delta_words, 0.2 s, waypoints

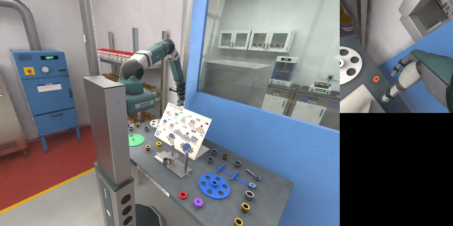R 110 536 1353, -15 96 -25, 49 29 82, 41, tips 12 -13 122, 20 41 116, 7 43 74. Base. Camera 729, 2 40 92, 100 -5 0

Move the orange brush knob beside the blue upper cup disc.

R right 2 down 59 away 8 tipaway 0 open 1t500500500i500501500m500500500 B500500500
